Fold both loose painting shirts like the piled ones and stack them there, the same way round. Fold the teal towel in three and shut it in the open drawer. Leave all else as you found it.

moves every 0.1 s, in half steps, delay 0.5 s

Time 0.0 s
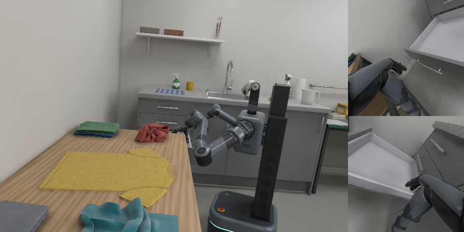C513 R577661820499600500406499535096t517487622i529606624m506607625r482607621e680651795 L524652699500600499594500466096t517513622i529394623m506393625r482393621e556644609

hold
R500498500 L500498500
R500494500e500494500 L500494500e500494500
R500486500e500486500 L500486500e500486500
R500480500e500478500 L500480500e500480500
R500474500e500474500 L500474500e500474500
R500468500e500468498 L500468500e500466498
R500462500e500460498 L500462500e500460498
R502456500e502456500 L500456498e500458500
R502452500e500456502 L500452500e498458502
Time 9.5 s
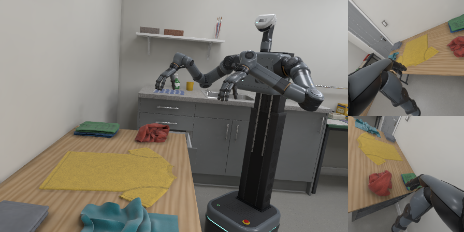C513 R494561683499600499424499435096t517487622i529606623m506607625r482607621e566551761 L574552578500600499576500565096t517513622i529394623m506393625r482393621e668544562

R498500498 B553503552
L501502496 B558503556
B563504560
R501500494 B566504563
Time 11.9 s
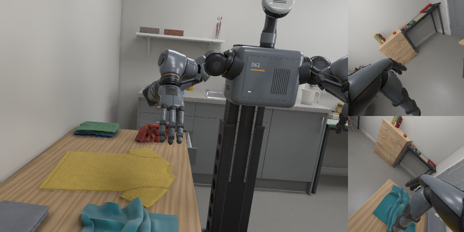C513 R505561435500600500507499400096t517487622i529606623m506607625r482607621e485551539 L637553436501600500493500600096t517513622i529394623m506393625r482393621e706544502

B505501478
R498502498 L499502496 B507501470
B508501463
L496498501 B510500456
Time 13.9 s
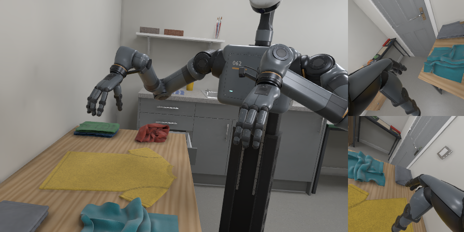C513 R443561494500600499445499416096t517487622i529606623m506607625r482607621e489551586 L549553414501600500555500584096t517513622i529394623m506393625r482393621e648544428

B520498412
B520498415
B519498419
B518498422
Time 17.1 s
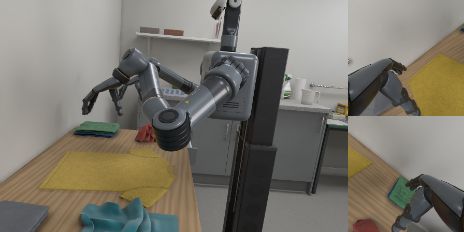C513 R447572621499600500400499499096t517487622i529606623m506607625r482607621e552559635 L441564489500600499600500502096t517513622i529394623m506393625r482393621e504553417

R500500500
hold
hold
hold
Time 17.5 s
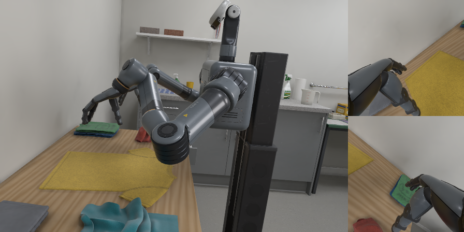C513 R447580621499600500400499499096t517487622i529606623m506607625r482607621e552568635 L441571489500600499600500502096t517513622i529394623m506393625r482393621e504562417

R508502489500492500500t500503501i500497501m500496500r500496500 L490502513500506500500t500497501i500503501m500504500r500504500
R513500478500486500500t500509502i499491501m500491500r501491500 L480502525498512500500t500491502i499509501m500509500r501510500
R516500472500482500500t500511501i499489501m500488500r501488500 L475502531498516502500t500489501i499511501m500512500r501512500
R519502468500480500500t500511501i499488500m500488500r501488500 L473502532500518502500t500489501i499512500m500512500r501512500
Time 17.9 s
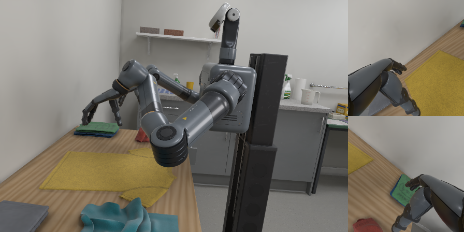C513 R447581621499600500400499499096t517487622i529606623m506607625r482607621e552570636 L441572489500600499600500502096t517513622i529394623m506393625r482393621e503564417

R521502467500478500500t500511500i499489500m500488500r501488500 L470504536500520502500t500489500i499511500m500512500r501512500
R521502465500476500500t500511500i499489500m500488500r501488500 L470506538498520502500t500489500i499511500m500512500r501512500
R522502463500474498500t500511500i499489500m500488500r501488500 L468510540498522502500t500489500i499511500m500512500r501512500
R522504463498474498500t500511500i500495500m500495500r500495500 L467514542500524502500t500490500i500505500m500505500r500505500
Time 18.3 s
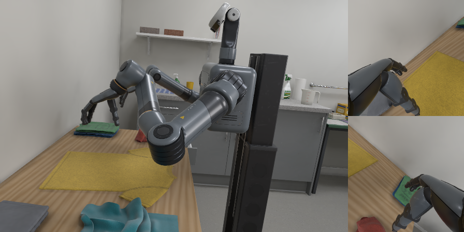C513 R449581619499600500400499494095t517491623i529601625m506603625r482602621e553571635 L439573492500600499600500497095t517509623i529399625m506398625r482398621e501564419

R522504463498472500500t500503500i500495500m500495500r500495500 L465514543500524502500t500497500i500505500m500505500r500505500
R524504463500470500500t500502500m500496500 L465516543500524502500t500498500m500504500
R524504463500470500500t500498500i500499500m500499500 L467520544500526502500t500497500i500503500m500503500
R524508463500470498500t500509499i500495499m500498499 L467522544498528502500i500502500
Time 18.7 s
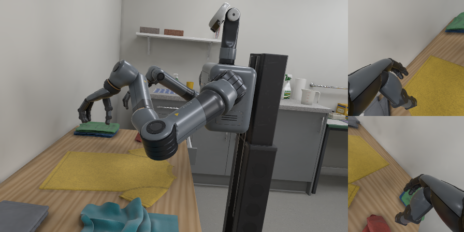C513 R454581611499600500403499475061t517507624i527584625m506585625r484584621e556571635 L432574501499600497598500481060t517493624i527416625m506415625r484416621e496563423

R522508463500468498500t500502500i500499500m500499500 L465524543497528504500t500487498i499508499m500504499
R521508465500466498500t500505500i500496500m500497500 L465526543499528504500t500498500i500502500m500501500
R521510467500466500500t500499500i500501500m500500501 L467530542500528502500t500502500i500498500m500499500
R521510467498466500500t500499500 L469532542500530502500
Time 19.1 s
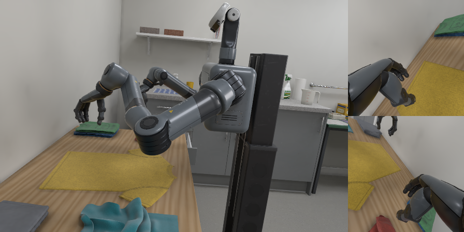C513 R459582603499600500411499455048t517514624i526578625m506578625r485578621e558572634 L424577510498600496593501463048t517486624i526422625m506422625r485422621e491562429

R521512471498466498500m500501500 L469532542500530502500
R518512472500466498500 L470534540498530502500
R516512474500468500500 L472534538497528504500
R516514476500468500500 L474534537499528504500
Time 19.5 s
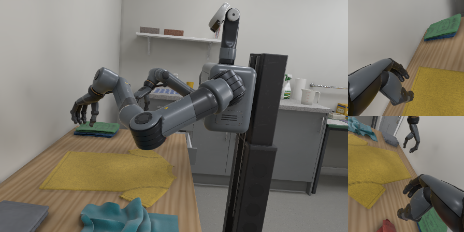C513 R464584595500600500425500434041t517518624i526575625m506576624r485577621e558572634 L416583519496600495583501444037t517479623i526426625m506425624r485423621e487561435

R515522478498468498500 L477534535500528502500
R513528482498468498500 L477534531498528502500
R511538483500470500500 L479536529500528502500
R510546485500470500500 L482538528500526502500
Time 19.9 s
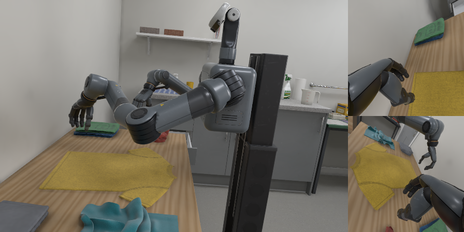C513 R467586589500600500441500419043t517517624i526577624m506577625r485577621e557571635 L410589527494600494570500429044t517483624i526423625m506423624r485423621e483559443

R510550485500472500500 L482538526499524504500
R510554487500472500500 L484542524499524504500
R508554489500474500500 L487542520500522502500
R505554491498476500500 L489544519500520502500
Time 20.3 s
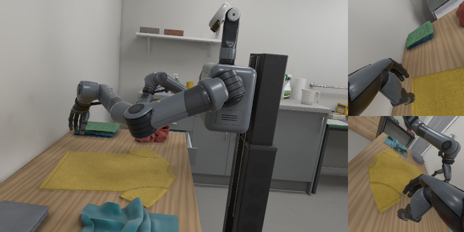C513 R471592584500600500465500406043t517517624i526577624m506577625r485577621e555571635 L403598535491599494551499414044t517483624i526423625m506423624r485423621e480558451

R505552491498478500500 L489542517502518502500
R505548493500480500500 L490538515500518502500
R505544495500482500500 L492534513500516502500
R505538497500484500500 L494530513500514502500
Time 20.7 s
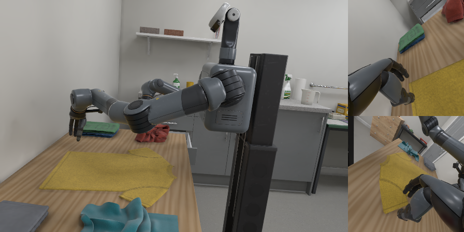C513 R473604581500600500486500401044t517517624i526577624m506577625r485577621e554572634 L400607541489599495534499406044t517483624i526423625m506423624r485423621e478557461

R502522498 L497520506500508502500
hold
R500500498
L500498498500500500500
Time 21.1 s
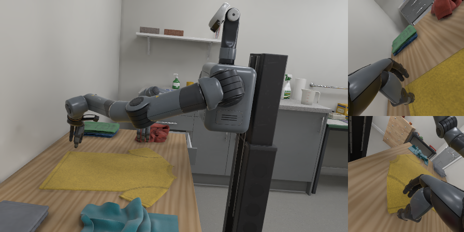C513 R474613579500600500501500400044t517517624i526577624m506577625r485577621e552574633 L397615544488599497522500402044t517483624i526423625m506423624r485423621e478556471

hold
L500500502
R505502497 L500504500
R507504493 L500508498
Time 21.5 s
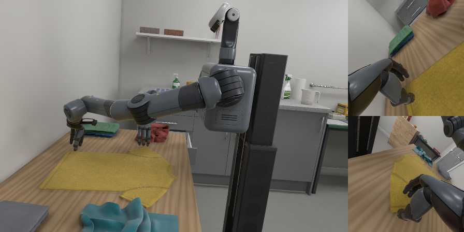C513 R475619579500600500508500400044t517517624i526577624m506577625r485577621e551574633 L396619546486599498515500401044t517483624i526423625m506423624r485423621e479555478

R510508489 L501510496
R512510490 L500512498
R509514491 L500514500
R507514493 L500514500
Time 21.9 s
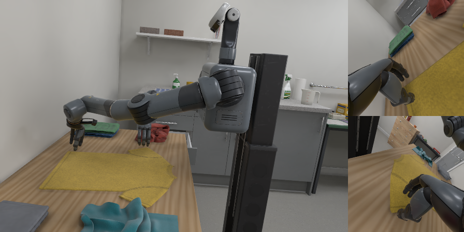C513 R475619578500600500508500400044t517517624i526577624m506577625r485577621e551574633 L396619546486599498515500401044t517483624i526423625m506423624r485423621e479554478

R507514495 L500514498
R505514497 L500516498
R502516498 L500516500
R500516500 L500512500
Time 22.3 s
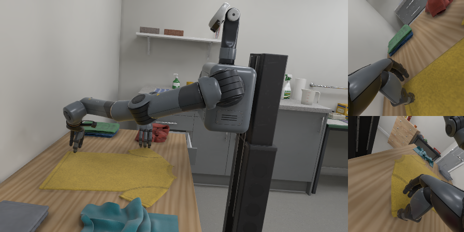C513 R477621576500600500508500400044t517517624i526577624m506577625r485577621e553575633 L396622545486599498515500401044t517483624i526423625m506423624r485423621e479555479

R500514500 L500510500
R500510500 L502510500
hold
L500510498
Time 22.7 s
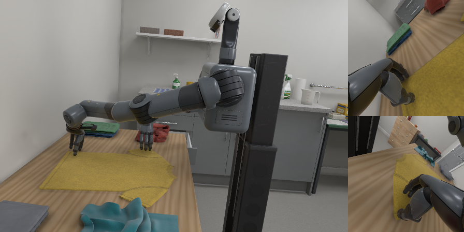C513 R478624575500600500508500400044t517517624i526577624m506577625r485577621e554575632 L396625545486599498515500401044t517483624i526423625m506423624r485423621e480555482

hold
hold
R498504498t500503500i500498500m500498500r500497500 L501510494500500498500t500497500i500502500m500503500r500503500
R499504496t500505500i500496500m500495500r500495500 L501508492503500494500t500495500i500504500m500505500r500505500
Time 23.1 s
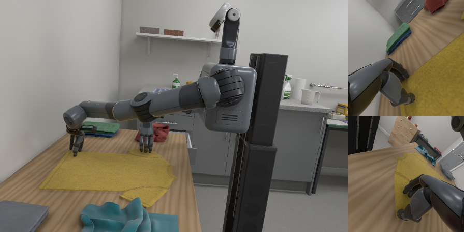C513 R478627575500600500508500400043t517517624i526576624m506577624r485577621e554576631 L396626545486599498515500401044t517484624i526424624m506423624r485423621e480554485

R499504494t500505500r500495500 L501508492505500495500t500495500r500505500e497484518
R499504496t500505500i500496501m500496501r500495500 L501508494505500497500t500496500i500504500m500505500r500505500e497490510
R499504496t500504500i500496501m500496501r500495500 L499508492t501496500i500504500m500505500r500505500e495502491
R499504494t500504500i500496500m500495500r500495500 L499508492t501496500i500504500m500505500r500505500e493512479
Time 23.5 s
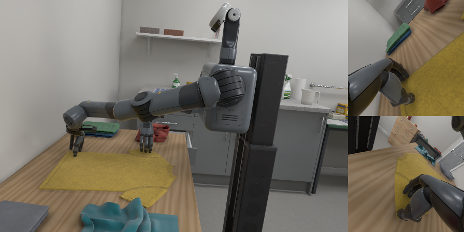C513 R478627575500600500508500400043t517517624i526576624m506577624r485577621e554576631 L396626545486599499515501401044t517484624i526424624m506423624r485423621e480553485

R499504496t500505500i499494500m500495500r500495500 L499508492t500496500i500504500m500505500r500505500e494514475
R499504496t500505500i499494500m500495500r500495500 L501508492t500496500i500504500m500505500r500505500e495514477
R499504496t500505500m500495500r500494500 L501508494t500497500i500504500m500505500r500505500e497512481
R499504496t500505500i499494500m500495500r500494500 L499508494t500497500i500504500m500505500r500505500e498508486
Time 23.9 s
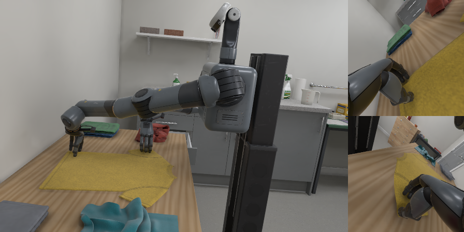C513 R478627574500600500508500400033t517522624i526571625m506571625r485571621e554576631 L397626544489599501515503401034t516479623i526428624m506429624r485429621e480551487

R499504496t500505500i499494500m500495500r501494500 L499508492t500497500i500504500m500505500r500505500
R499504496t500505500i499494500m500495500r501494500 Lt500497500i500504500m500505500r500505500
R499504496t500505500i499493500m500495500r501494500 L499508492t500497500i500504500m500505500r500506500
Rt500506500i499494500m500495500r501494500 L499506492t500497501i500505500m500505500r500506500
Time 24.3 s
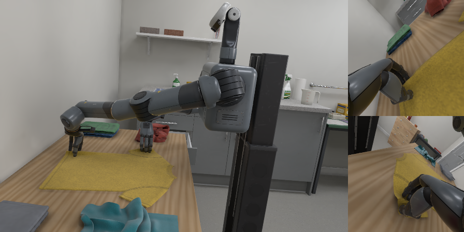C513 R478626573500600500508500400021t517528624i525565625m506565625r486564621e553576631 L397626542489599501515503401023t516474623i525434624m506436624r486436621e479553483

R498504498t500506500i499493500m500495500r501494500 L499506492t500497501i500505500m500505500r501506500
R501506496t500506500i499493499m500494500r501494499 Lt500497501i500505500m500505500r501506500
Rt500507499i499494498m500494499 L499508496t499496500i500505500m500505500r501506500
R500504500t500504499m500494500 Lt499495500i499506500m500506500
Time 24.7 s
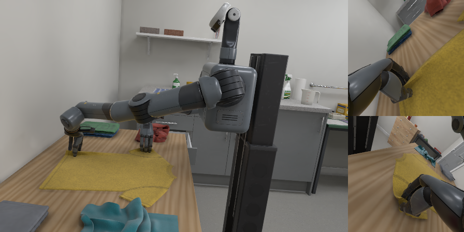C513 R478626571500600500508500400009t517533624i524558625m506559625r487557621e553577631 L397626541489599501515503401014t517471623i525438625m506442625r486442621e479554480

Rt501513496i499493498m500497499r500499500 Lt499494500i499506500
Rt504530489i499485494m500493496 Lt500498499i499507498
Rt507544478i498477488m500489493 Lt501488496i499508497m500505497
Rt508546474i498473486m500488493 Lt503472489i499517493m500510495
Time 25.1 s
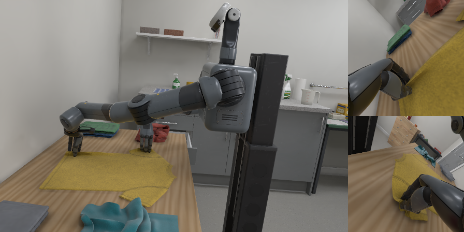C513 R479626570500600500508500400000t516536625i524552625m506553625r487549621e553577630 L397626540489599502515503401004t517466624i524444625m506448625r487450621e479555477

Lt506458479i498524488m500514492
Lt507455476i498526487
Lm500515491
Rt508545474
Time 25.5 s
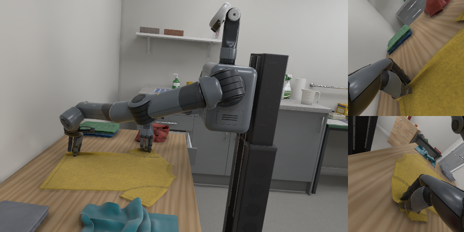C513 R479626570500600500508500400000t515537625i524551625m506551625r487548621e553577630 L397626541489599502515503401001t517466624i524447625m506450626r487453621e479555478

Li498527486
hold
R498494502 L501502496
R498484500502500498500 L501498496502500500500
R500476498 L498494498
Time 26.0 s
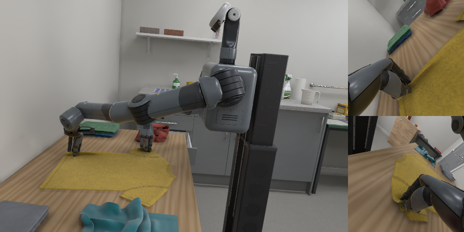C513 R479626570500600500508500400000t515538625i524551625m506551625r487548621e553577630 L397626540489599502515503401000t517464624i524448625m506450626r487453621e479555477

R503472496504500501500 L499490496502500500500
R503470494504500501500e494500501 L500488498504500501500t505461480i498524488m500514492
R501466490504500501500 L503490496t504468485i498520491m500512493
R500464486504500501500 L501490494504500499500t503475490i499515494m500510495
R500464484504500501500 L499488494t503476491m500509495
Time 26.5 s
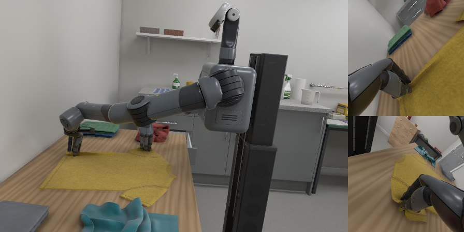C513 R478624570500600501508501400000t515539625i524551625m506551625r487548621e552577631 L397625540489599502515504401000t517464624i524448625m506450626r487453621e479556475

R503464480504500499500 L499486494504500501500
R504462474506500499500 L501486492506500501500
R505460466506500501500 L502486488506500501500
R504462462506500501500 L500488486504500501500
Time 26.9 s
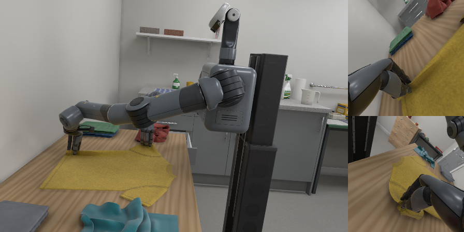C513 R479617569500600504508504400000t515539624i524551625m506551625r487548621e551576632 L397623539489599504515506401000t517464624i524447626m506450626r487453621e478556472

R503472468504500501500e472512488 L500490490504500501500
R500482476502500500500e485538465 L501494492
R499486478502498502500e497588411 L501496494502500500500
R501486478502500502500e504610365 L501496494502500500500
